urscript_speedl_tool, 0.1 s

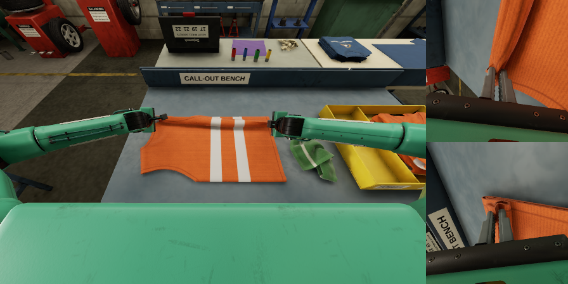R 293 550 486, 0 71 71, 0 71 -71, 7. L -299 554 515, -1 70 71, -1 71 -70, 7. Base. Head 0 56. Camera 1394, 0 83 56, 100 0 0

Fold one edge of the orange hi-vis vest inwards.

speedl(in_tool([0.001, 0.007, 0.016, 0.05, 0.00, 0.00]), a=5) # right
rq_move(241) # right
speedl(in_tool([0.001, 0.007, 0.012, 0.09, 0.01, 0.00]), a=5) # left
rq_move(255) # left
set_base([0.000, 0.000, 0.00])
set_head([0.00, 0.00])
